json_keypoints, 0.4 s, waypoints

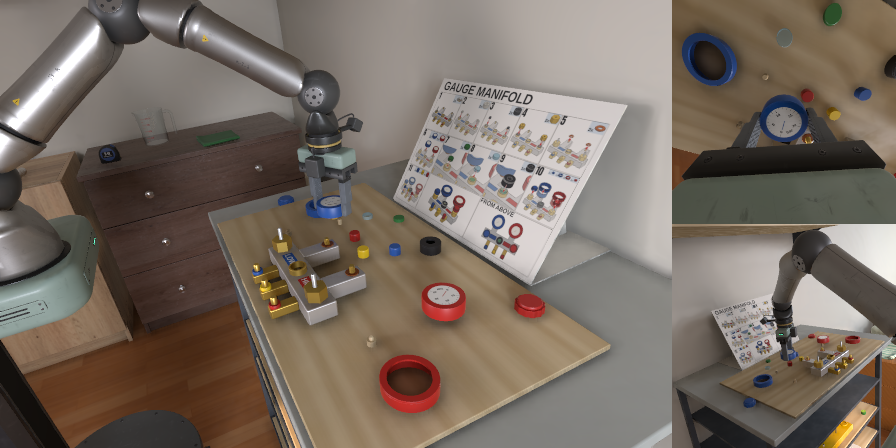R 620 -149 82, 0 0 -100, 45 -89 0, 63. Camera 349 -864 439, 32 83 -46, 91 -41 -11
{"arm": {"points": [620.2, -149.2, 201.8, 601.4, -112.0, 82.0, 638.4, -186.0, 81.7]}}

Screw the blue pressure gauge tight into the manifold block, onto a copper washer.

{"arm": {"points": [594.2, -187.7, 210.5, 559.7, -175.2, 90.6, 628.1, -200.2, 90.4]}}
